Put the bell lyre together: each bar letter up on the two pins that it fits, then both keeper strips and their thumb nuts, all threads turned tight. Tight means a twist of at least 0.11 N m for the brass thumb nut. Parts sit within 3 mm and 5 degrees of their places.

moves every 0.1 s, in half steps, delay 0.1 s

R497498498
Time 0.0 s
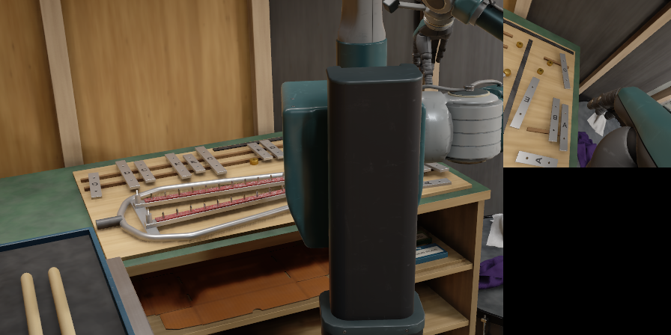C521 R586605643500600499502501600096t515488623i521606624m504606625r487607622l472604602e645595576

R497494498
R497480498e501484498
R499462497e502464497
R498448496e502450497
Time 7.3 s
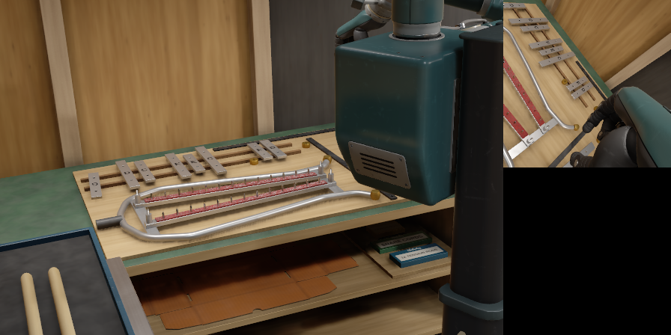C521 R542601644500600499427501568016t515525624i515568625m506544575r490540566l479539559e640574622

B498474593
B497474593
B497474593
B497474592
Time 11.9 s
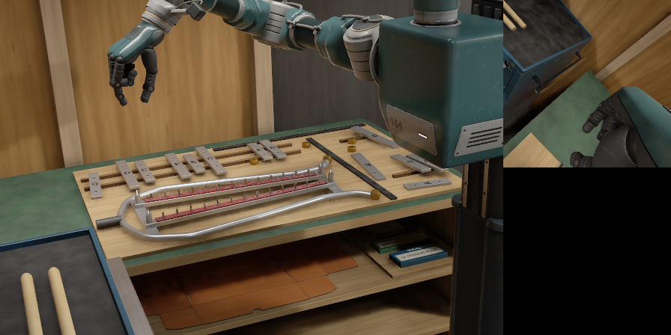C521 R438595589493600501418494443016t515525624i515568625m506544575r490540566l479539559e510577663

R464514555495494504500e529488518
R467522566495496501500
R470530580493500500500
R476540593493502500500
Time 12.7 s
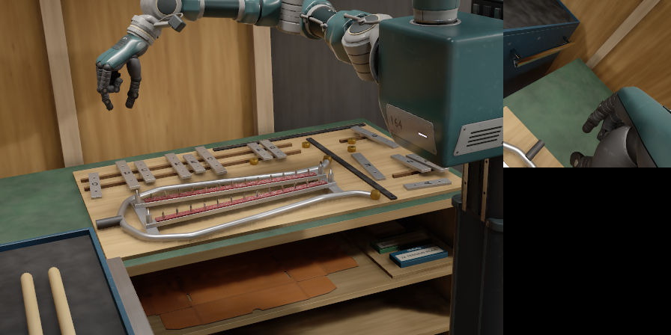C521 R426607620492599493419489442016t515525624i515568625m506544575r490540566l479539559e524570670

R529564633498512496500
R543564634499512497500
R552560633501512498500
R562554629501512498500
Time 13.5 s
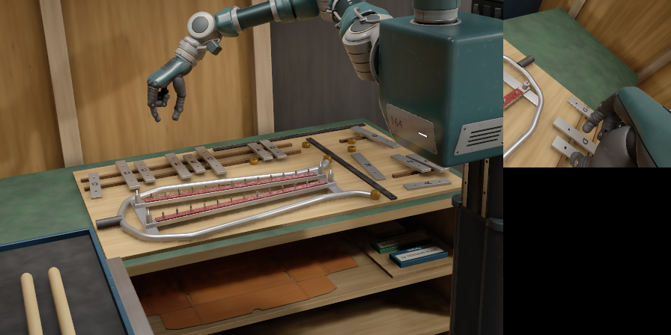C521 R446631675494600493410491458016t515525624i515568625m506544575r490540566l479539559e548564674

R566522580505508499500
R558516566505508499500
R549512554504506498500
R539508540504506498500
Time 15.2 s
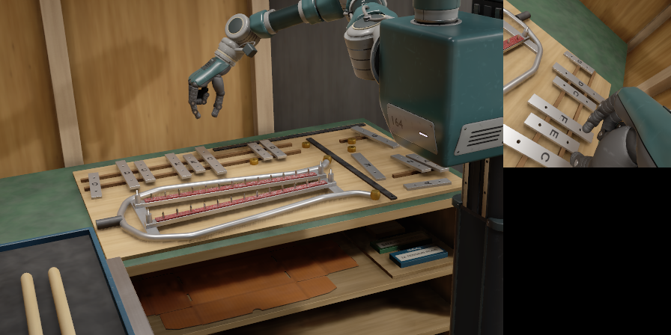C521 R463637697495600498407494465016t515525624i515568625m506544575r490540566l479539559e557565674

R501526498
R501544498
R503556499e491542504
R503562499e489544503
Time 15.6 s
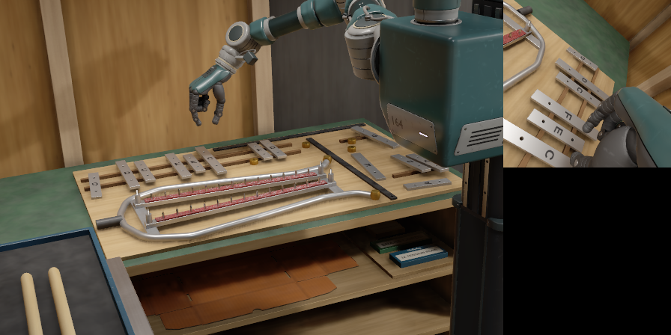C521 R463643697495600497407494465016t515525624i515568625m506544575r490540566l479539559e556567674

R502562497500502500500e487540502
R502550497e485530502
R501536498e489526503
R501518498e489516498
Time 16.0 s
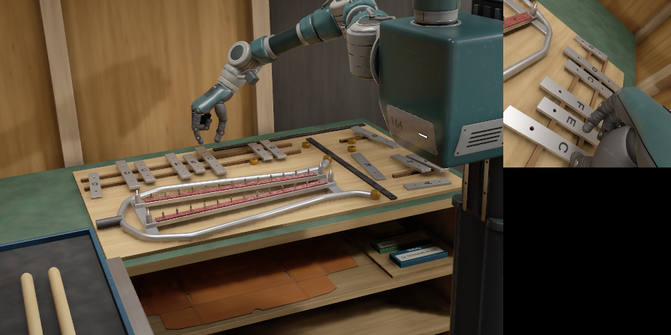C521 R463654697495600497406494465016t515525624i515568625m506544575r490540566l479539559e555575675

Re492510502
hold
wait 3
R499498497
R496498495
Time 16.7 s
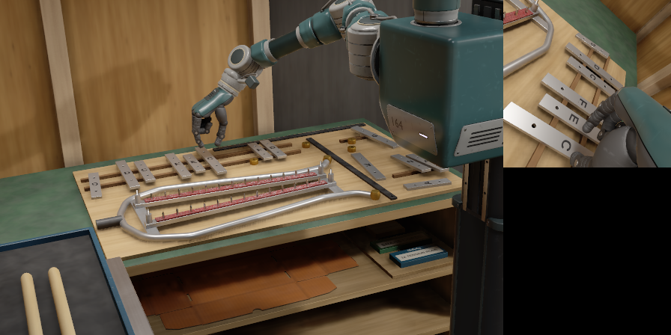C521 R463656697495600497406494465016t515525624i515568625m506544575r490540566l479539559e554576675

hold
R499498495
hold
hold
R499494497
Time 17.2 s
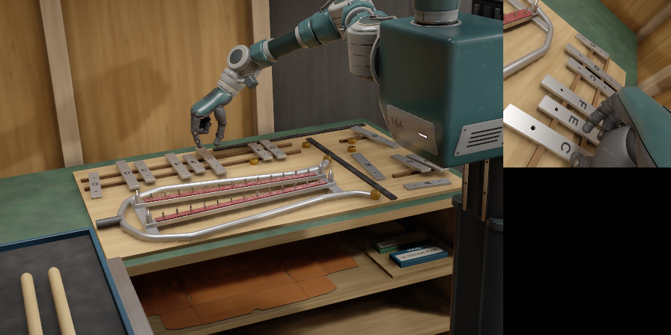C521 R463656697495600497406494465016t515525624i515568625m506544575r490540566l479539559e554576675

R499482497
R501462498
R502438497
R502416497
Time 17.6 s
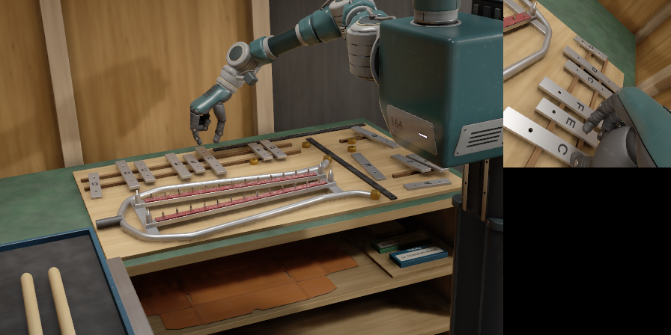C521 R463651697495600497406494465016t515525624i515568625m506544575r490540566l479539559e556573675

R502406497
R501408498
R501426498
R499446497
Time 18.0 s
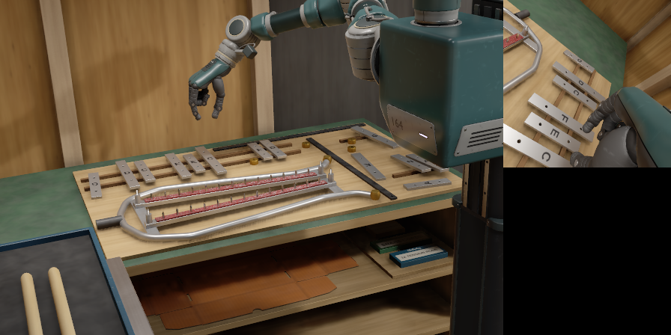C521 R463633697495600498406494465016t515525624i515568625m506544575r490540566l479539559e559567674

R501472498
hold
hold
R499500497
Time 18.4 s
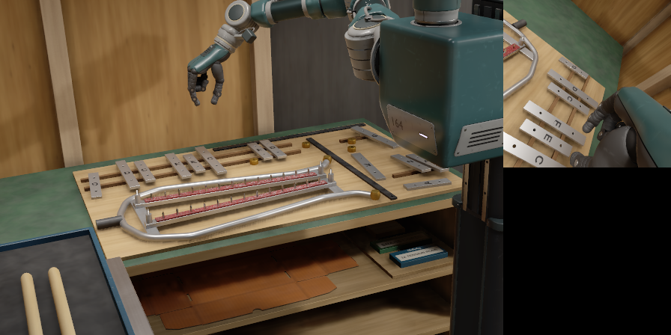C521 R463629697495600497406495465016t515525624i515568625m506544575r490540566l479539559e560566674

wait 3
R499498497
R496494495503498499500
R491490492505496499500
R486486489507492497500
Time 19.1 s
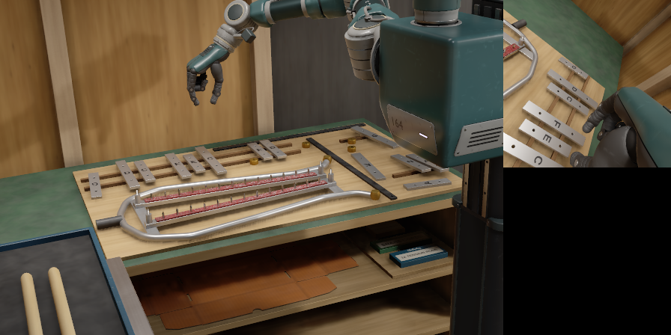C521 R462628696495600498407495465016t515525624i515568625m506544575r490540566l479539559e560566674

R481482489508490498500
R476480485509490496500
R472476481510488495500
R468474476513486494500
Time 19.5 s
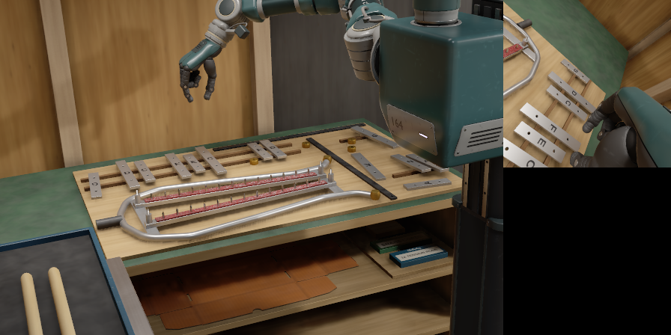C521 R458624694498600505410500457016t515525624i515568625m506544575r490540566l479539559e554564674

R463474473516484493500e454488498
R459474468516482493500e451488496
R456476464516480493500e445488494
R456478461517480492500
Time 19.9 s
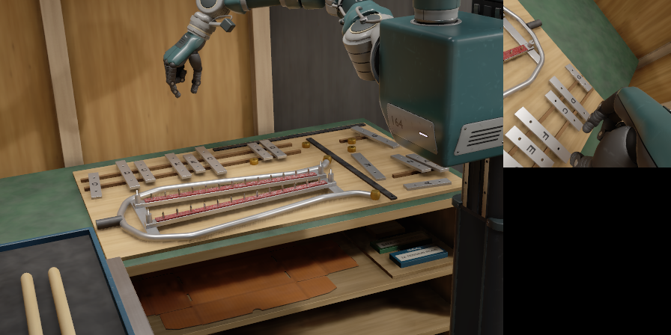C521 R451620690501599514415508448016t515525624i515568625m506544575r490540566l479539559e548561673

R454482456518480490500
R454484453517480492500e440506491
R455490451517482492500e441508490
R456494452517482492500e439514489
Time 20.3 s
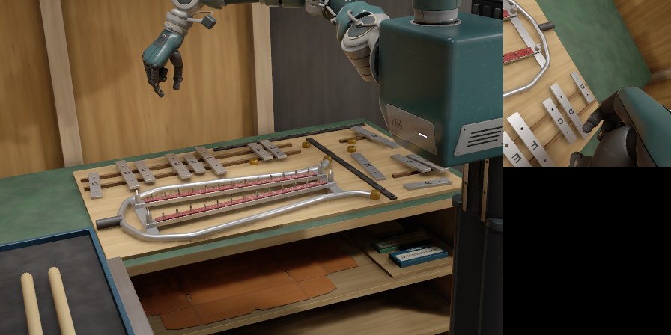C521 R441616682505597526424520438016t515525624i515568625m506544575r490540566l479539559e538561672

R459500452516482489500e438518486
R463506454514484488500e437528485
R467514454513488489500e446534486
R471518459512490491500e448540485
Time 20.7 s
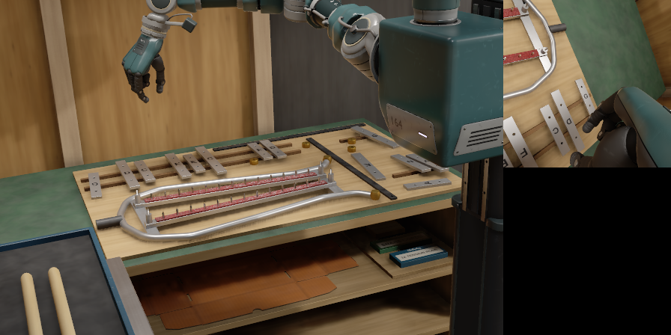C521 R432618672509592538434534433016t515525624i515568625m506544575r490540566l479539559e523565669

R479524466512492491500e457546486
R485528470508496491500e460556485
R489530472504498493500e468556487
R494532475500500496500
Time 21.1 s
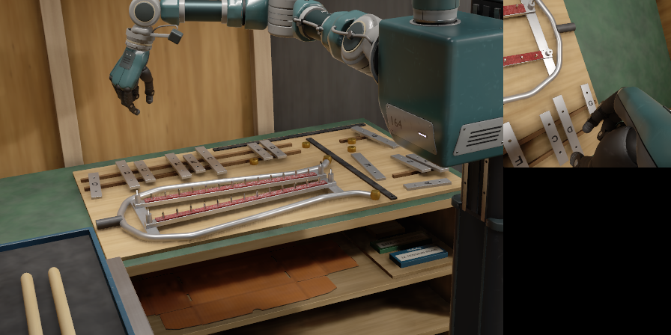C521 R428623666513589543439542433016t515525624i515568625m506544575r490540566l479539559e516575666

R497530477497502498500
R502526478491504499500
R504522479485504502500e503498502
R508518484481506505500
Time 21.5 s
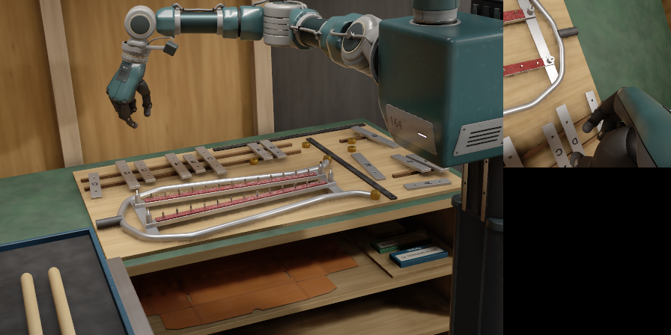C521 R428629662515591539438540432016t515525624i515568625m506544575r490540566l479539559e515577666

R511514490479508508500e513402498
R514510497478508510500e515400498
R515506502477510511500
R520502513477514511500
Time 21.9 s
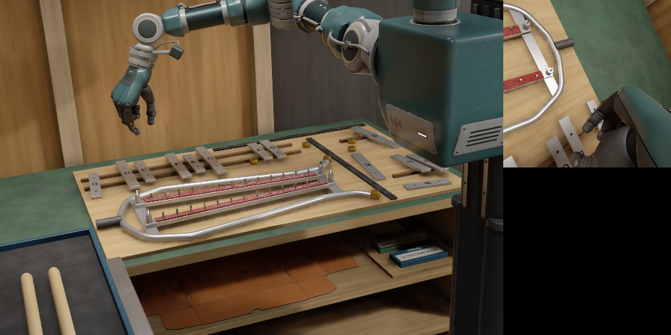C521 R430632661513596526433527431015t515525624i515568625m506544575r490540566l479539559e518566666

R528504524479514511500
R535504535482516510500
R539502543483516508500
R544500548486518508500
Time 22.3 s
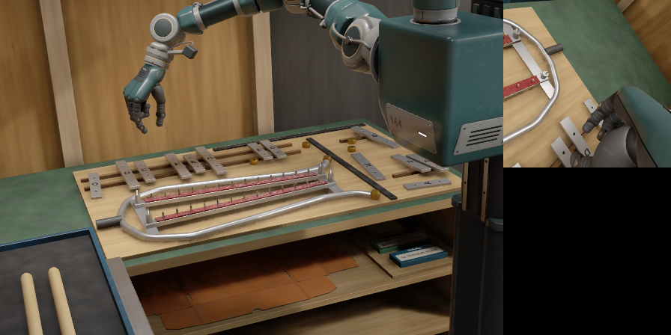C521 R434633665508599511425513435015t515525624i515568625m506544575r490540566l479539559e523556667

R546498551488518509500
R548496553490518508500
R548494555491518506500
R551492555492518505500
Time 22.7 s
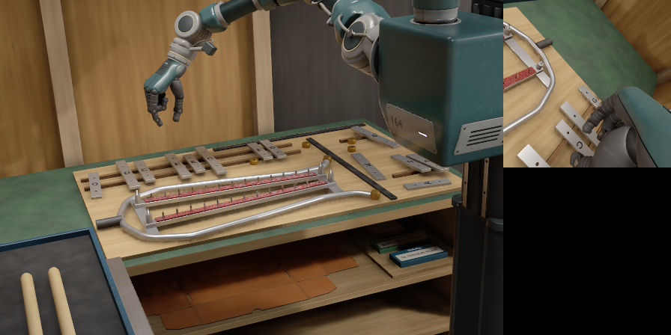C521 R443633676503600502417503445015t515525624i515568625m506544575r490540566l479539559e532552669

R550492552494518506500
R550490549497516505500
R547490545497516505500
R543490540498514503500
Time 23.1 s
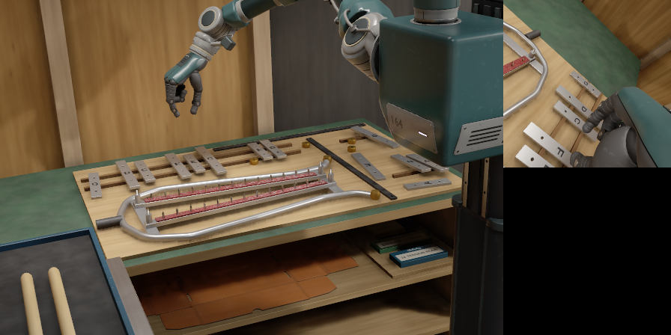C521 R454631688498600498410497456015t515525624i515568625m506544575r490540566l479539559e543550670

R539490536498512503500
R533490530501510503500
R528490524501508503500
R523492516501506503500
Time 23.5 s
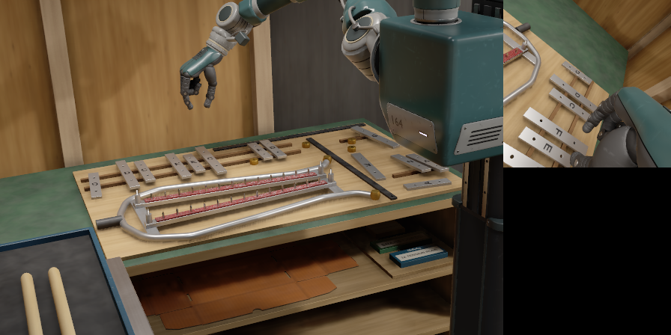C521 R460629694495600498407495463015t515525624i515568625m506544575r490540566l479539559e550549670

R517494510
R509496505500502500500
hold
hold
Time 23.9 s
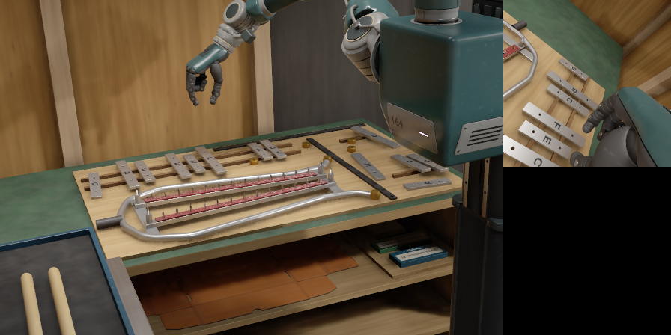C521 R462628696495600497407494465015t515525624i515568625m506544575r490540566l479539559e551549670

hold
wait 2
R504500500
hold
R504498500
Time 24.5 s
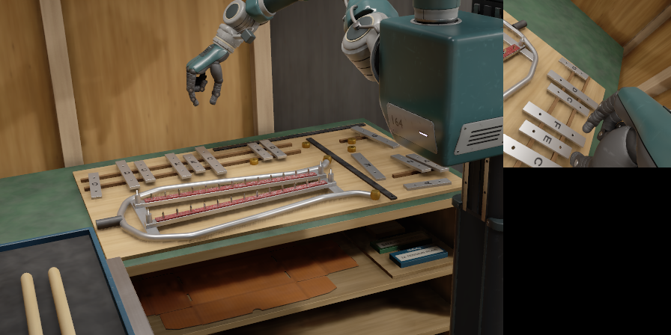C521 R463629696495600497407494465015t515525624i515568625m506544575r490540566l479539559e552549670

hold
hold
hold
R501516498e498524508
R501536498e502542513
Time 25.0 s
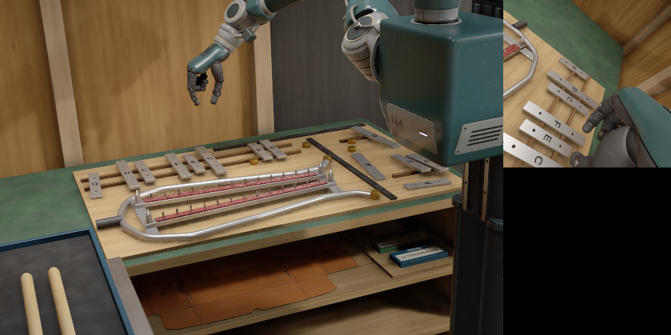C521 R463629697495600498407494465015t515525624i515568625m506544575r490540566l479539559e552550671

R501562498e501564517
R503580499e501576517
R502592497e498584515
R501590498e495584511
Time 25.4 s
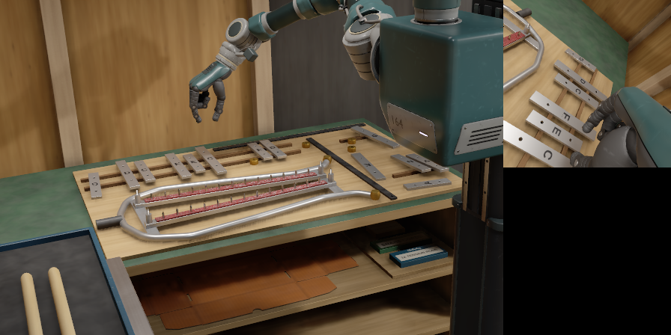C521 R463642697495600497407494465015t515525624i515568625m506544575r490540566l479539559e553559673

R502574497e493572507
R502550497e493548503
R502526497e495530501
hold
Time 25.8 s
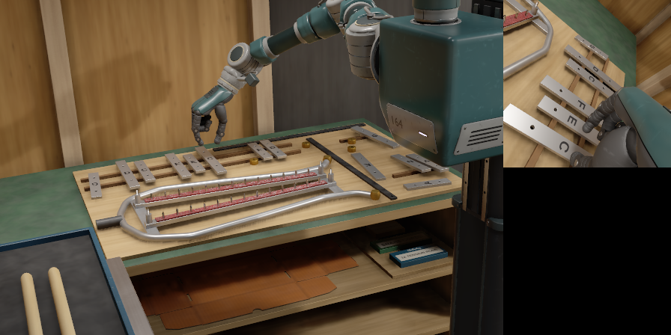C521 R463656697495600497407494465015t515525624i515568625m506544575r490540566l479539559e553572675

hold
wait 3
R498498496
R496498495
hold
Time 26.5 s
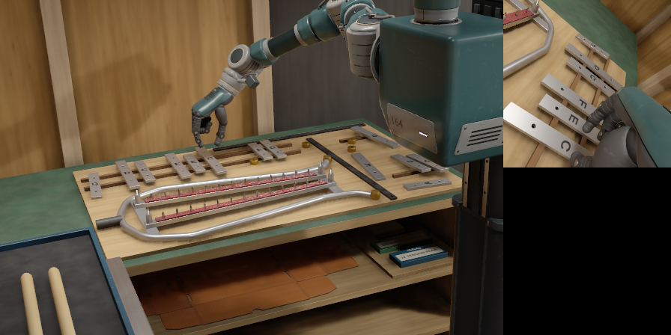C521 R463656697495600498407494465015t515525624i515568625m506544575r490540566l479539559e553574675

hold
R502498497
hold
R502494497
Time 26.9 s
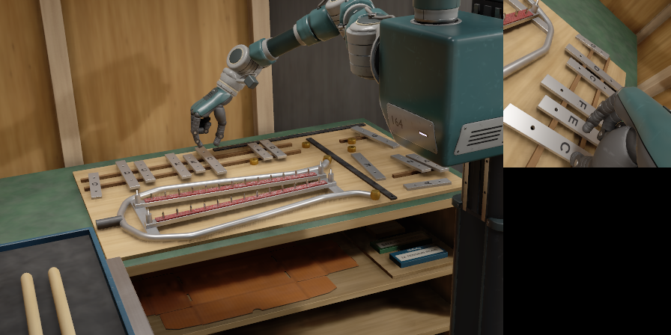C521 R463656697495600498407494465015t515525624i515568625m506544575r490540566l479539559e553574675

R499480497e503502499
R501458498e512502500
R502432497
R502414497
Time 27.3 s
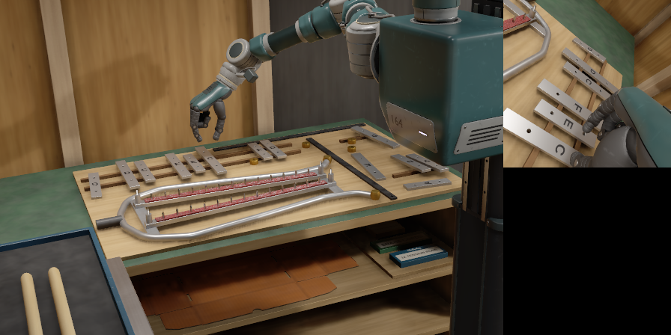C521 R463649697495600498407494465015t515525624i515568625m506544575r490540566l479539559e556572675

R502404497
R499410497
R499430497
R499452497
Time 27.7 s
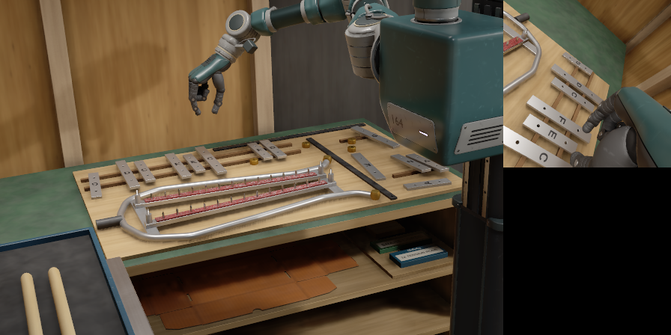C521 R463633697495600498407494465015t515525624i515568625m506544575r490540566l479539559e559567674

R501476498
hold
hold
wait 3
R499500497
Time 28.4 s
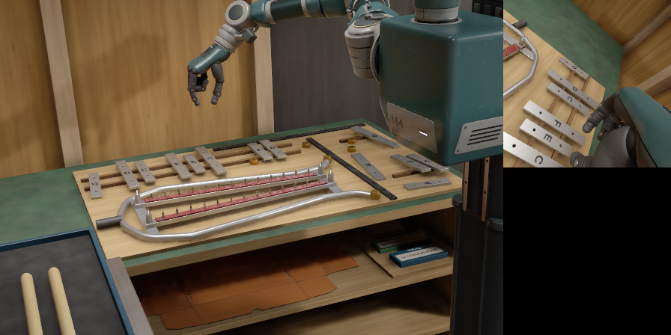C521 R463629697495600498407494465015t515525624i515568625m506544575r490540566l479539559e560565674

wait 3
R500498496
R499496495
R494494494503500499500
R491490492504498498500
R486484489504494498500
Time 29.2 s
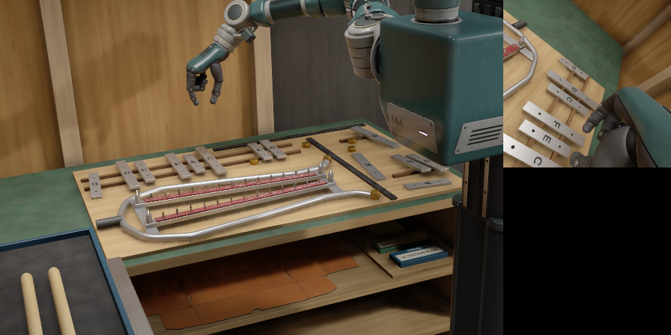C521 R462628696495600499407495465015t515525624i515568625m506544575r490540566l479539559e559565674

R482478487505492496500
R477474484507490497500
R474472477508488495500
R469470474508488495500
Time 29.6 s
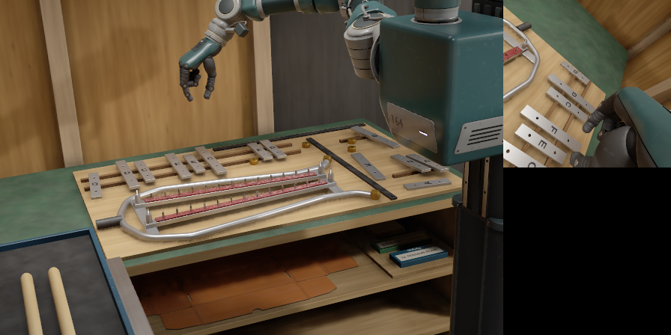C521 R458624694497600502409498459015t515525624i515568625m506544575r490540566l479539559e556563674

R467468470509488494500e454488498
R463466468510486492500e455484493
R462466463512484491500
R461468460512484491500
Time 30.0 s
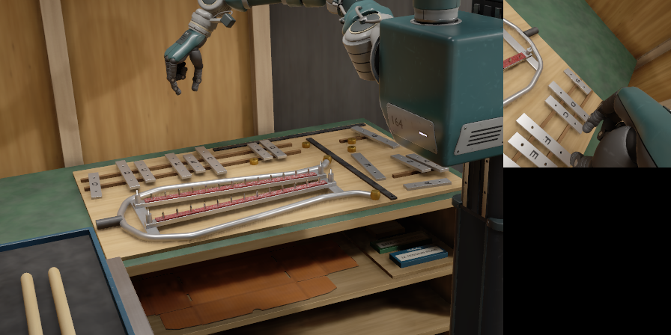C521 R452618689502600508413506451015t515525624i515568625m506544575r490540566l479539559e549560673

R461470457511486490500
R462472455511486490500e444500492
R463476454511486490500e442504491
R464480452509488489500e443508489
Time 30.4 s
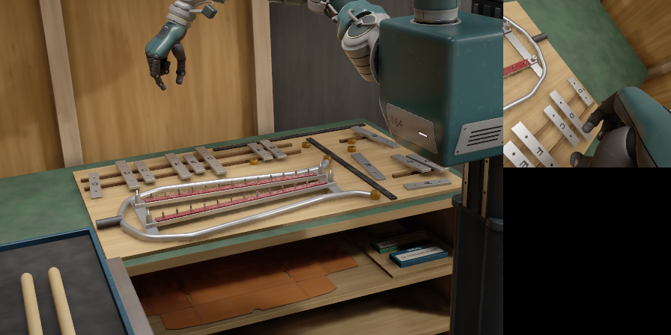C521 R443611680508598518420517442015t515525624i515568625m506544575r490540566l479539559e537559672

R466484451509490489500e441516490
R470490453508492486500e445522487
R473498453507494488500e442532488
R474508451503498488500e443540486
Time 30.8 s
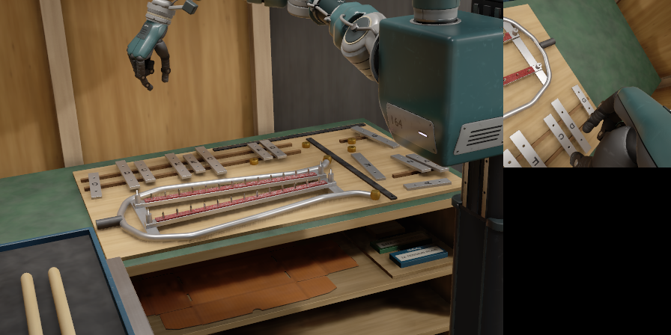C521 R437609672515596523426526439015t515525624i515568625m506544575r490540566l479539559e529561670

R476520448498504487500e444548484
R481534446493510484500e449560480
R487548448489516484500e454568484
R497556456487522483500
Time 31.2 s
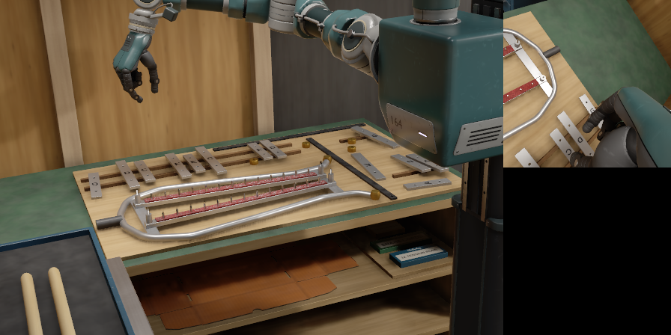C521 R432614662525595520426532441015t515525624i515568625m506544575r490540566l479539559e518570667

R505562468487526483500
R517564480486528480500e483594482
R523562489484526483500e488614481
R529562499483522490500e503620483
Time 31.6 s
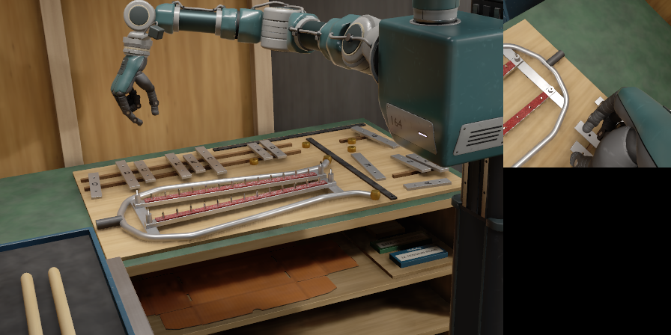C521 R433625655538592507422536450015t515525624i515568625m506544575r490540566l479539559e513580665

R527552509482514498500e518588490
R520524510486502512500e523556497
R515508514489498519500
R519504523492498521500
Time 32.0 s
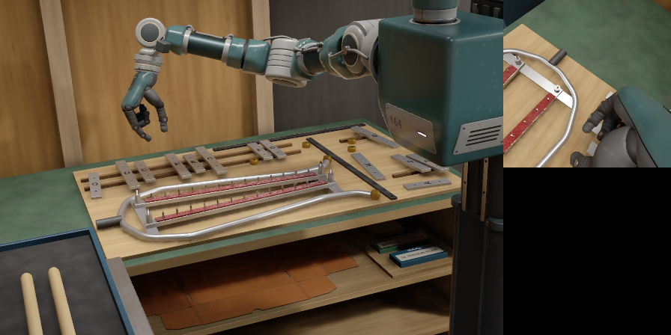C521 R437635656537593493417530452015t515525624i515568625m506544575r490540566l479539559e516599663

R522502532492498521500e533532504
R527502540495500520500e538526507
R530500547497502520500e542522507
R534496551498504518500e541520506
